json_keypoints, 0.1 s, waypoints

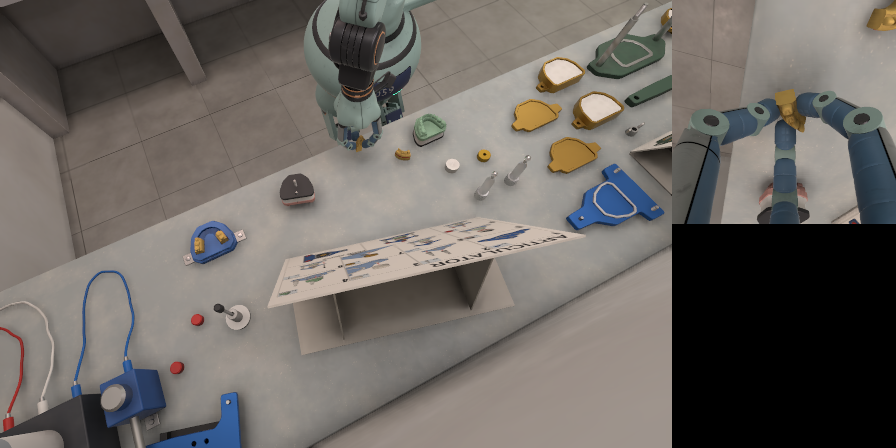R 240 -194 50, 1 0 -100, 97 -24 1, 12, tips 0 -12 146, 17 9 148, -10 7 147. Base. Camera 678 -425 706, -38 14 -91, 43 90 -5
{"arm": {"points": [238.9, -194.2, 169.9, 223.8, -190.4, 49.8, 255.4, -198.1, 50.0], "thumb": [0.0, -11.6, 146.3], "index": [16.7, 9.1, 148.1], "middle": [-9.8, 7.0, 147.1]}, "base": [0.0, 0.0, 0.000]}

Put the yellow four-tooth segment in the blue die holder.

{"arm": {"points": [239.9, -200.5, 208.0, 230.9, -198.2, 88.0, 250.3, -202.9, 88.1], "thumb": [0.0, -6.7, 144.1], "index": [3.7, 0.3, 141.1], "middle": [-4.4, 9.2, 145.3]}, "base": [0.4, 0.4, 0.000]}
